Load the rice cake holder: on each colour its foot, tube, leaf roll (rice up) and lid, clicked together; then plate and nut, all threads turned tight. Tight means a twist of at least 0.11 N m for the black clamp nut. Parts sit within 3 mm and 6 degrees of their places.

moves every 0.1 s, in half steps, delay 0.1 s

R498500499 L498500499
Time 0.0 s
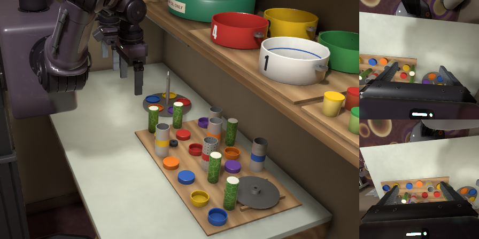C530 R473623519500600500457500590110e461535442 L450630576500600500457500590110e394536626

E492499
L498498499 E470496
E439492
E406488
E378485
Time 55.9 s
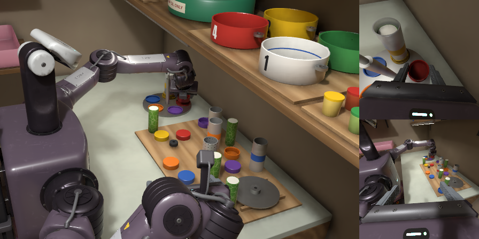C530 R507622411480536591598500522110e455640335 L516693648505571571600500493054e443633577

L497514500
L497514500
L497510500
L498506499
L498502499
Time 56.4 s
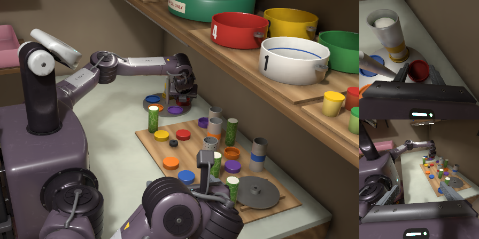C530 R507622411480536591598500522110e455640335 L516696648505571571600500493054e443634578

hold
hold
L498500499500500500512
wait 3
L497498500
hold
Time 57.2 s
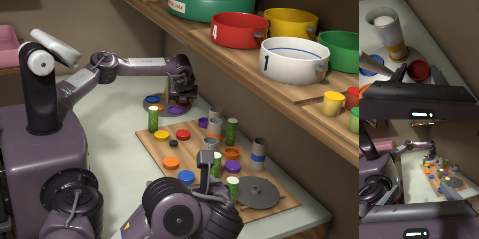C530 R507622411480536591598500522110e455640335 L516697648505571571600500493066e443635578

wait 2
L497490500
L497476500500500500495
L497446498
L499416494
L502396484500508500500
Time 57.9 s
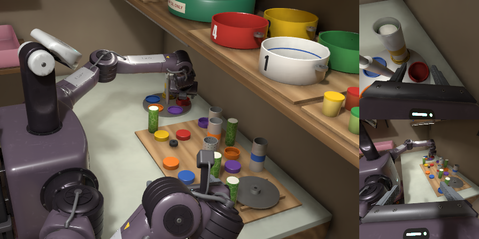C530 R507622411480536591598500522110e455640335 L516691648505571571600500493061e442632577

L505394466500518500500
L510414434500532500500
L518438403498546499500e435472519
L525468378498558499500e429486521
L530490359500566500500
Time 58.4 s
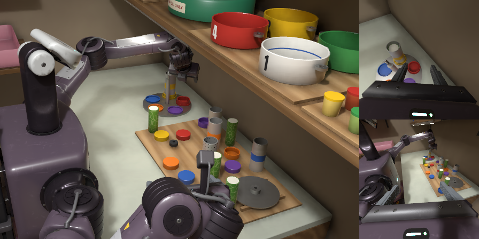C530 R507622411479536591598500522110e455640335 L519667634522571567595500469061e431622579

L530500349500572500500
L528502345500574500500
L526502344497574500500
L526502341497574500500e479508504
L526502341500574500500e489502502
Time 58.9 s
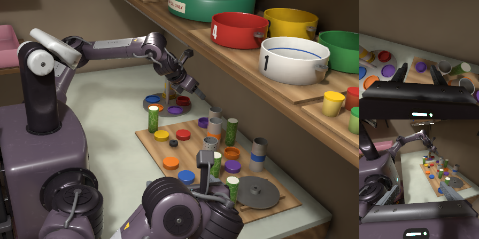C530 R507622411479536591598500522110e455640335 L528665593559570540556500417061e416625584

L524502340498574499500e503502500
L523502339497574500500
L520500342497572500500
L515500358497566500500
L512500379498556499500
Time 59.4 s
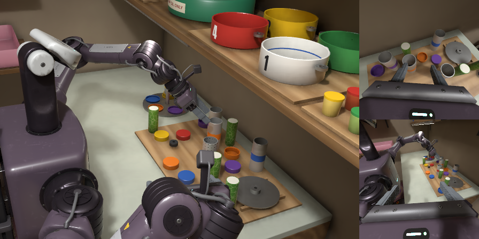C530 R507622411480536591598500522110e455640335 L535665550570571494492501400061e418625584

L508504413498540499500e532494491
L503506447500526500500
L498512476
L498518493497504500500
hold
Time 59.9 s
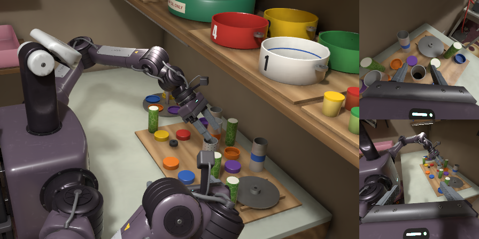C530 R508622411480536591598500522110e455640335 L537667530565571472460501409061e425624582

L499504502
hold
hold
L496526502
L496552502501500498493
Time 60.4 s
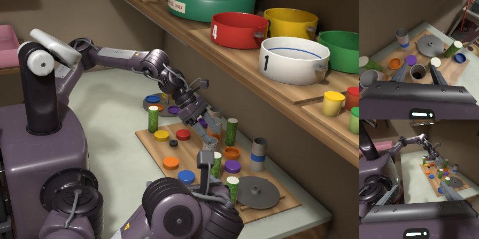C530 R507622411480536591598500522110e455640335 L537669530564571471459500409061e425625582

L498554503
L498538503
L497520500
hold
hold
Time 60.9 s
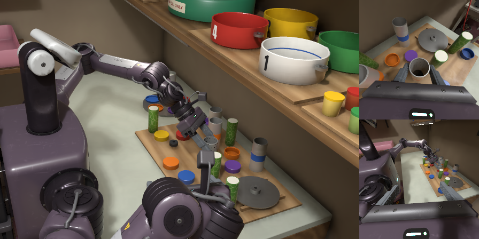C530 R508622411480536591598500522110e455640335 L537680530565570471459500409054e425630583

L497498500500500500481
hold
L499500502
hold
hold
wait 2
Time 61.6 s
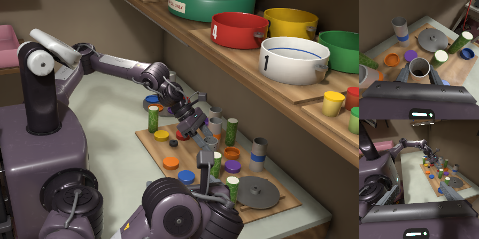C530 R507622411480536591598500522110e455640335 L537680530565570471459500409047e425630583

L496490502
L496478502
L496456505500498500500
L494444511500496500500
L484452531500488500500
L473474555500476500500e464492505
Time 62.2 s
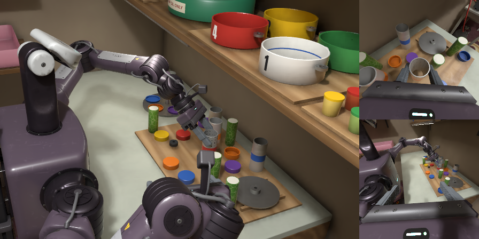C530 R508622411479536591598500522110e455640335 L537672531565571472460500408047e424627583

L464488583500464500500e447502510
L456494607500454500500e440510509
L454498623500446500500e441512508
L455500634500442500500
L460500638500442500500
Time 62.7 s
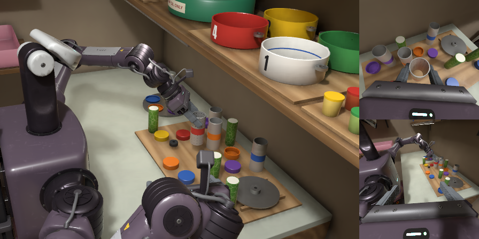C530 R507622411479536591598500522110e455640335 L527669555571571497496500400047e409628585

L464500639500440500500
L469500640502440501500
L473498641502440501500e506494499
L480498641500440500500e520486497
L486498640501440498500e535482497
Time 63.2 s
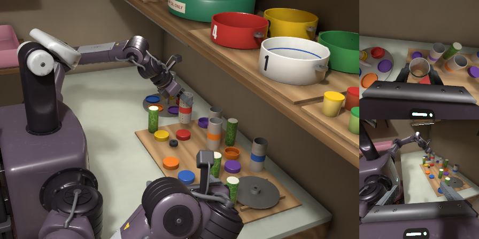C530 R507622411480536591598500522110e455640335 L517669593561571535550500413047e404631585

L490498641503440500500
L494498639502440501500
L500498631502444501500
L506498620503450500500
L507498596503460500500
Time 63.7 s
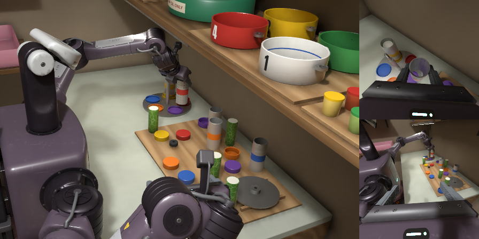C530 R507622411480536591598500522110e455640335 L515669631534571562588500452047e418626584

L506498568501470498500
L504498538500482500500
L502498517500492500500
hold
L500498500
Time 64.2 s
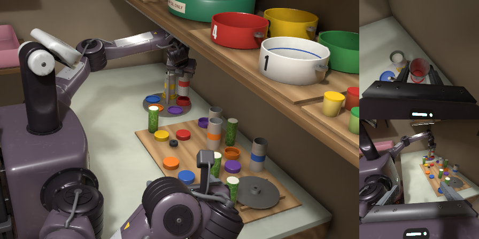C530 R507622411480536591598500522110e455640335 L516669648518571568597500475047e433625580

hold
hold
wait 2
L500508500
L500520500
L499524502
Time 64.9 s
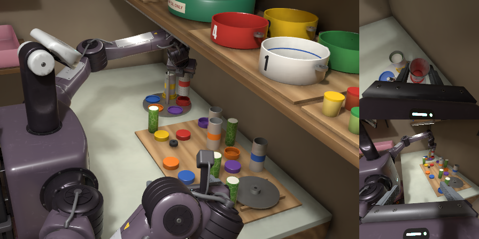C530 R507622411480536591598500522110e455640335 L516670648518571568597500475047e433625580

L497524500
L496526499
L497526500
L498522499e506502499
L498518499
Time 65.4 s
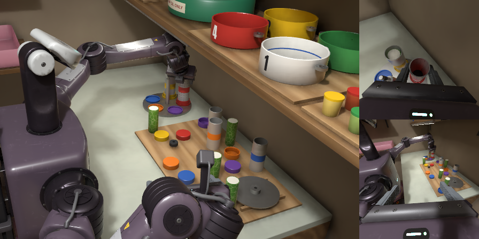C530 R507622411480536591598500522110e455640335 L516677648518571568597500475047e433628581

L498514499
L496516499
L497522500
L497526500
hold
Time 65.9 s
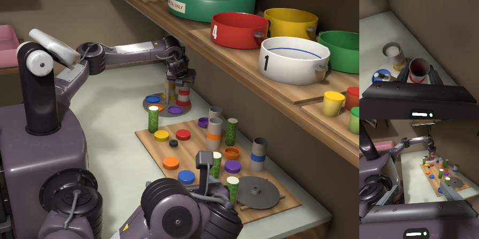C530 R507622411480536591598500522110e455640335 L516679648518570569597499475047e432628581

L498526503496500502500
hold
hold
L498530503
L498534503
L498536503
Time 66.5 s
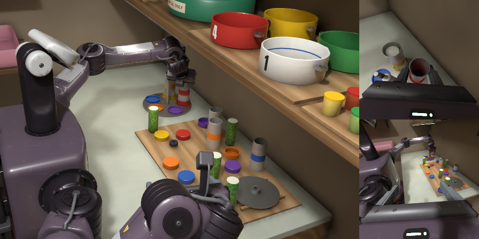C530 R507622411480536591598500522110e455640335 L517679648518569570597499476047e433629581

L498538503
hold
hold
L498542503
L499544502
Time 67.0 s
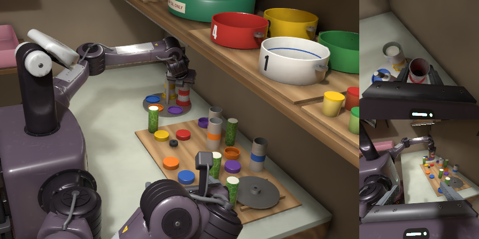C530 R507622410480536591598500522110e455641335 L516679648518569570597499476047e433629581

L499546502
L499548502
hold
hold
L497526500
